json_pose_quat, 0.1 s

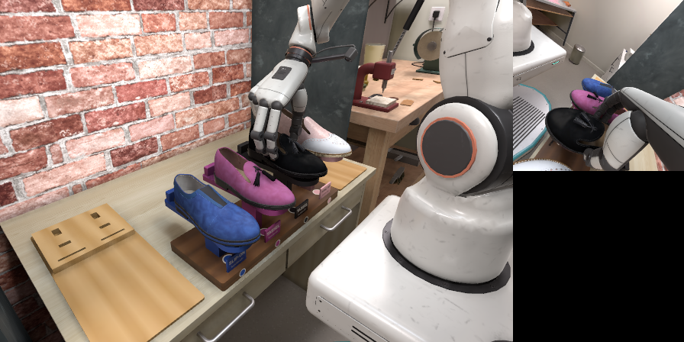R 446 -86 197, 0 -1 -100, -1 100 -1, 66, tips 21 21 177, 34 110 178, 9 107 178, -14 61 79, -31 59 72. Base. Camera 28 453 495, 60 -64 -48, -73 -68 0
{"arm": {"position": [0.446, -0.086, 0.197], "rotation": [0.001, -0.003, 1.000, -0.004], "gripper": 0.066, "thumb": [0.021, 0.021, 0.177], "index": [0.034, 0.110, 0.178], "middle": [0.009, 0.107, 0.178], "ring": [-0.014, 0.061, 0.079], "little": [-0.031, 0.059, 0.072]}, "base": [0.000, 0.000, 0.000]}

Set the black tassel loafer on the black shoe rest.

{"arm": {"position": [0.448, -0.086, 0.192], "gripper": 0.052, "thumb": [0.023, 0.048, 0.172], "index": [0.033, 0.095, 0.176], "middle": [0.008, 0.094, 0.174], "ring": [-0.015, 0.060, 0.080], "little": [-0.030, 0.059, 0.073]}}
